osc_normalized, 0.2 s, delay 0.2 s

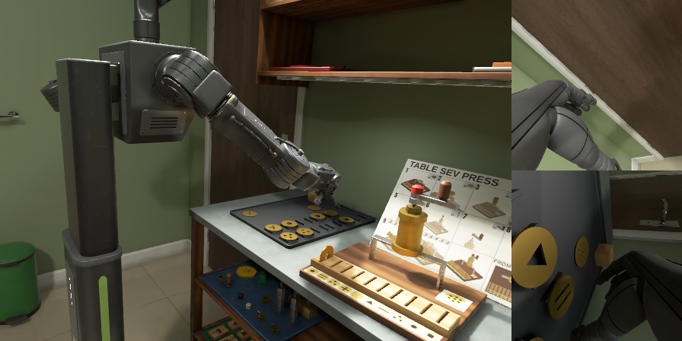R 689 -139 897, 69 -12 -71, 17 99 0, 41, tips 12 2 105, 13 76 105, 5 36 63, -8 34 56, -18 33 50. L 294 609 1241, 31 14 -94, -85 -40 -34, 81, tips 13 10 103, 18 -89 104, 3 -90 105, -11 -90 102, -24 -88 86. Base. Camera -287 -917 1304, 60 76 -24, 79 -60 6

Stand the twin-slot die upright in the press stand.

[-0.003, -0.003, -0.090, 0.000, 0.000, 0.000, -0.02, 0.000, 0.000, 0.000, 0.000, 0.000, 0.000, 0.000, 0.000, 0.000, 0.000, 0.000, 0.000, 0.000, 0.000, 0.000, 0.000, 0.000, 0.000, 0.000, 0.000, 0.000, -1.00, 0.000, 0.000, 0.000, 0.000, 0.000, 0.000, 0.000, 0.000, 0.000, 0.000, 0.000, 0.000, 0.000, 0.000, 0.000, 0.000, 0.000, 0.000]
